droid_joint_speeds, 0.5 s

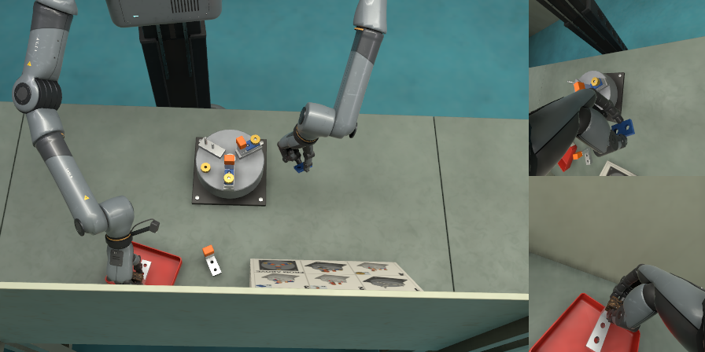R joints 45 33 -42 58 -150 50 -122, 711 -163 111, 7 18 -98, 93 -37 -1, 15, tips 17 29 123, 25 61 124, 6 60 124, -13 42 57. L joints 77 86 -105 100 -68 52 50, 484 307 202, 49 15 -86, 68 56 48, 10, tips 16 -28 123, 25 -63 125, 6 -45 63, -14 -43 56. Torso joints 880. Camera 1108 42 1641, -38 10 -92, 15 99 5

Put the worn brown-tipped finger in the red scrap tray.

[-0.15, -0.01, -0.01, 0.10, -0.12, -0.03, 0.09, 0.99, 0.000, 0.000, 0.000, 0.000, 0.000, 0.000, 0.000, -0.003, -0.001, 0.000, 0.004, -0.001, -0.01, -0.01, 0.00, -0.01, 0.00, 0.00, -0.01, 1.00, 0.000, 0.000, 0.000, 0.000, 0.000, 0.000, 0.000, 0.000, 0.000, 0.000, 0.000, 0.000, 0.002]
